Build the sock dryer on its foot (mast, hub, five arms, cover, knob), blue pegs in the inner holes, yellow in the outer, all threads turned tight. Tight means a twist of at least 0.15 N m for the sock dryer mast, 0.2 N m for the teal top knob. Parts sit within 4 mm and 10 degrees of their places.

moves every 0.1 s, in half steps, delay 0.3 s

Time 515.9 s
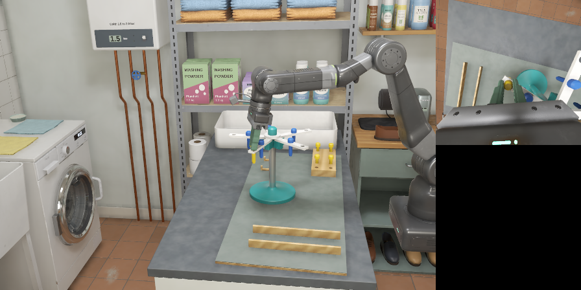C521 R524651617483599497488501599018e625577613

R501494502
R501474502
R505450504
R525434525500506500500
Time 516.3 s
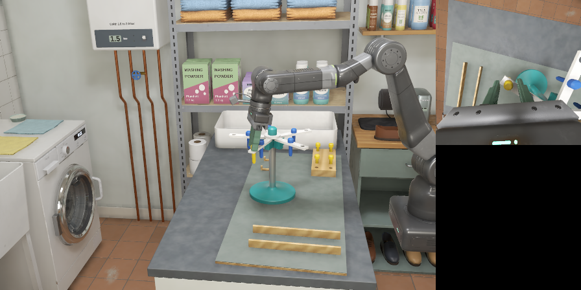C521 R524651617483599497488501599037e625577613

R546434552500512500500
R565452575500516500500
R575474588500518500500
R580486592500520500500
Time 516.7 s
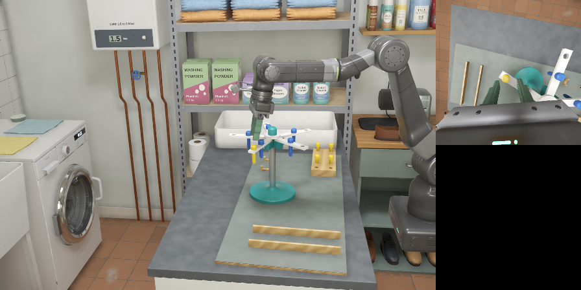C521 R527641620483599497491501600037e628576614

R581488593502520499500
R581492593502520499500
R580498592502522499500
R578516588500522500500
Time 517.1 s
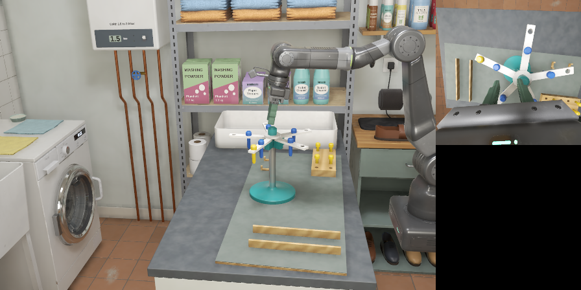C521 R540635636483598499503502600037e641570619

R576536585500522500500
R570558579502522499500
R563572572502522499500
R561580568502520499500
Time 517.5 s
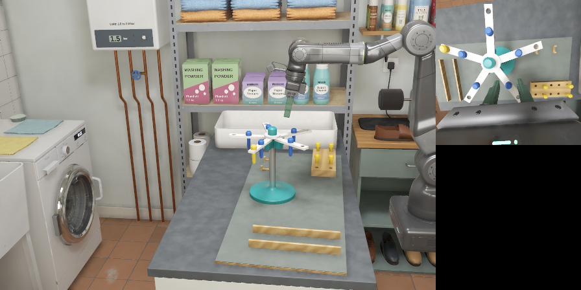C521 R559637658483598502520502598037e653567623

R561580568502520499500
R561580568502520499500
R558582568502520499500
R558582568502520499500
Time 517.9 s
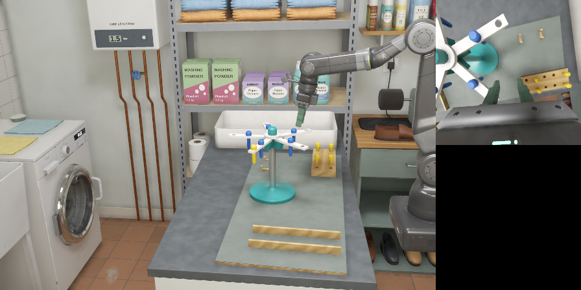C521 R573653674484599505535501594037e658566626

R559582565502522499500
R554580561503520501500
R546578552503516501500
R529564532500510500500
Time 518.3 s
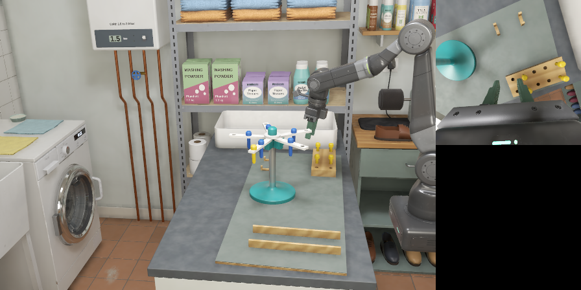C521 R585671689485599508549501587037e655567631

R512548512
R503526501
hold
hold
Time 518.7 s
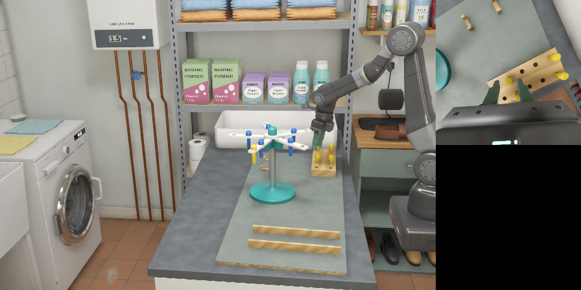C521 R593686699486599509558501582037e649569638

hold
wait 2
R500500496
hold
hold
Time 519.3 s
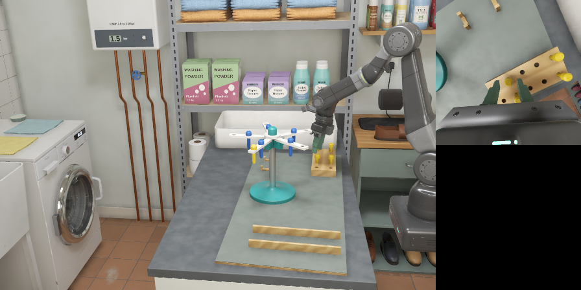C521 R593688699486599510558500582037e648570640

R501498497
hold
R501500497
R503514498
R503528498
R502530499
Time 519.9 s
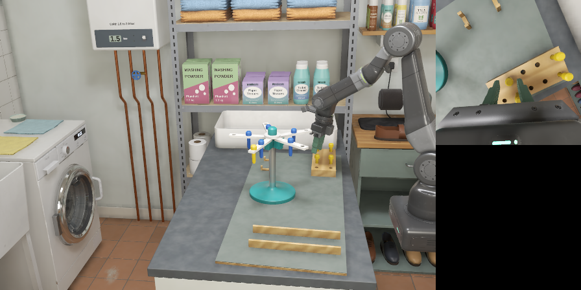C521 R593688698486599510558500582037e648570640

R502524499
R502514499
hold
hold
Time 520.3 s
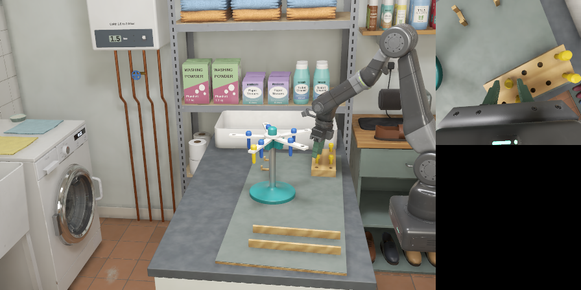C521 R593693698486599510558500582037e645571642

hold
R501500497500500500463
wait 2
R502498499
hold
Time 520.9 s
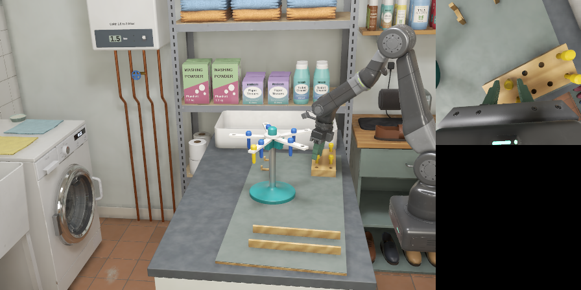C521 R593695698486599510558500582037e644572642

hold
R500490500
R500476500
R501452497
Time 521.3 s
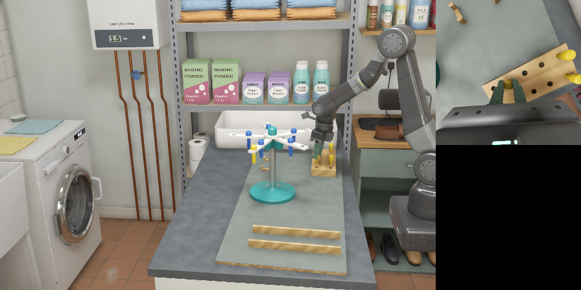C521 R593695698486599509558500582019e644572642

R501430497
R488410491502498499500
R467400480500492500500
R446398470500488500500
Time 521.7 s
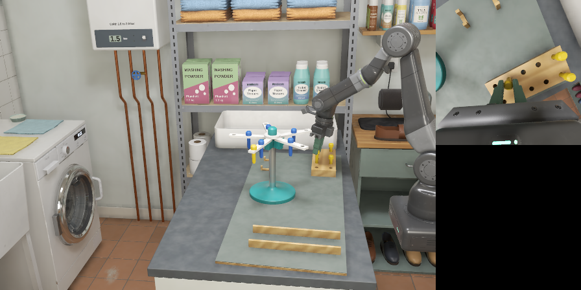C521 R593688698486599510558500582019e647570640

R433404464500486500500
R426406461500486500500
R426408461500486500500
R426408461498484501500
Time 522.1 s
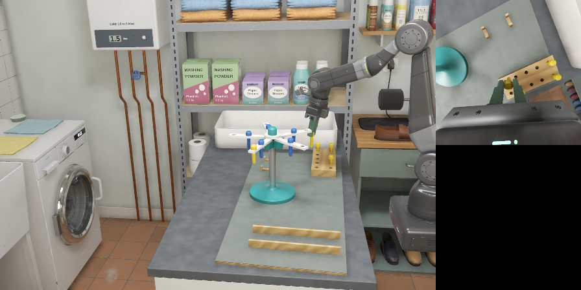C521 R585667694485598509553500585019e654567633

R426410461498484501500
R426410461500484500500
R425412459500486500500
R417426457498484501500
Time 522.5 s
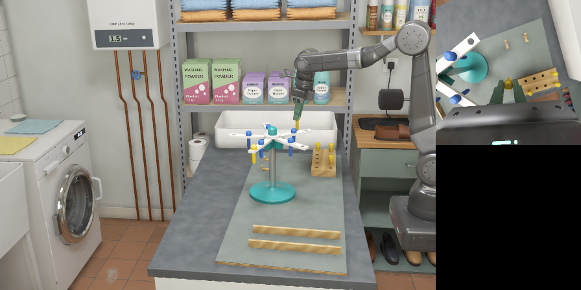C521 R569647685485599507543500590019e652567630

R407444452498484501500
R398468445500484500500
R394490443501484502500
R392504442499484503500
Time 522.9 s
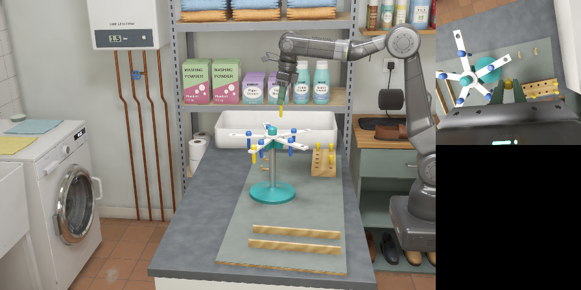C521 R551630676484599505532500595019e644570630

R393510444498484501500
R394516446500486500500
R400522449501486502500
R425530459499488503500
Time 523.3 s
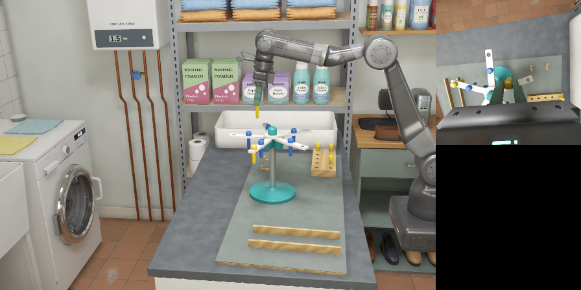C521 R528628664484599503520500598019e626577629

R464538480
R492530495
R504514500
R502502499
